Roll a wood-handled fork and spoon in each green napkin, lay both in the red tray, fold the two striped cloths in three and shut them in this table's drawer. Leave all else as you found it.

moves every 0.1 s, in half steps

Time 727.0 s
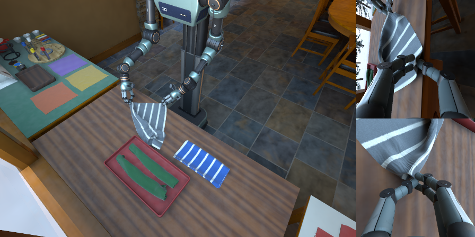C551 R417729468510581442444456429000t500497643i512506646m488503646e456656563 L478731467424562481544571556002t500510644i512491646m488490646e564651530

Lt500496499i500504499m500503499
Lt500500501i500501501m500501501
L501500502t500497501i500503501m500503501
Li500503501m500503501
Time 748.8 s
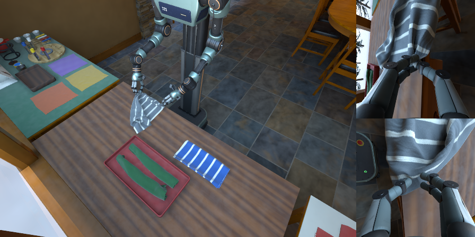C551 R429732498499587451443459429017t500483645i512517647m488517647e476655585 L478732467424562481544571555000t500504645i512499646m488499647e564651529

R499502498
R495502494t500498501
R493502491
R491502492t500497501
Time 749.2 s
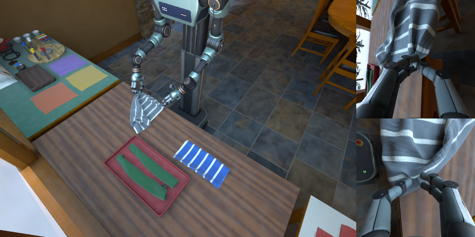C551 R428732496499587451443459429017t500483645i512517647m488517647e475655584 L478732467424562481544571555000t500504645i512499646m488499647e564651529

R490502490
R490502487
R489502486t500497501
R490502487t500497501
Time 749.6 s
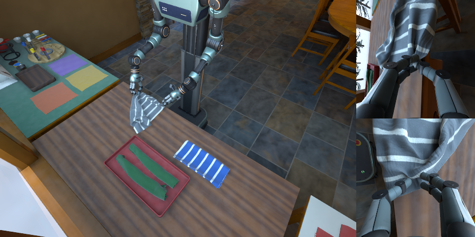C551 R426732494499587451443459429017t500483645i512517647m488517647e473656582 L478732467424562481544571555000t500504645i512499646m488499647e564651529

R490502490
R491502492
R493502495
R496498498498500501500t500496502i500501500m500501500
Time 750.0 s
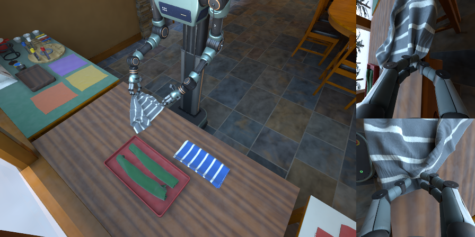C551 R424731492499587451443459429018t500482645i512517647m488517647e471656581 L478732467424562481544571555000t500504645i512499646m488499647e564651529

R498486504497500502500
R500476510494498502500t500495501i500502500m500502500
R503468513492498503500t500498500
R504472518492498503500t500499499i500502500m500502500
